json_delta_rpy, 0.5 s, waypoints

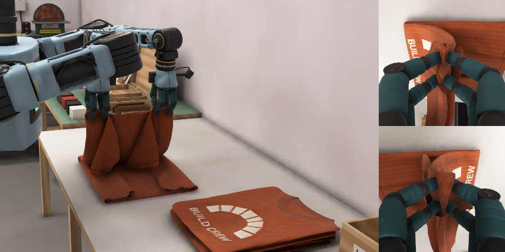R 263 193 196, -3 14 -99, -23 96 14, 1, tips 18 -10 128, 19 8 128, -19 8 128, -19 -8 129. L 460 241 196, -3 14 -99, 23 -96 -14, 1, tips 18 10 128, 19 -6 127, -19 -9 128, -19 8 128. Base. Camera 296 -1303 599, 15 95 -28, 99 -15 3

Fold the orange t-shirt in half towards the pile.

{"right": {"position": {"x": 4.5, "y": -15.6, "z": -14.7}, "rotation": {"roll": 3.4, "pitch": 1.0, "yaw": 0.0}, "grip": 0.00, "thumb": {"thumb_x": 0.0, "thumb_y": 17.7, "thumb_z": -9.2}, "index": {"index_x": 0.0, "index_y": -27.9, "index_z": -18.2}, "middle": {"middle_x": 0.0, "middle_y": -27.2, "middle_z": -17.6}, "ring": {"ring_x": 0.0, "ring_y": 28.4, "ring_z": -18.5}}, "left": {"position": {"x": 4.5, "y": -15.5, "z": -14.3}, "rotation": {"roll": 3.4, "pitch": 0.7, "yaw": 0.0}, "grip": 0.00, "thumb": {"thumb_x": -0.2, "thumb_y": -18.4, "thumb_z": -9.2}, "index": {"index_x": 0.0, "index_y": 25.0, "index_z": -16.3}, "middle": {"middle_x": 0.0, "middle_y": 26.7, "middle_z": -16.9}, "ring": {"ring_x": 0.0, "ring_y": -26.4, "ring_z": -16.8}}, "base": {"forward": 0.1, "left": -0.1, "turn_left": 0.0}}
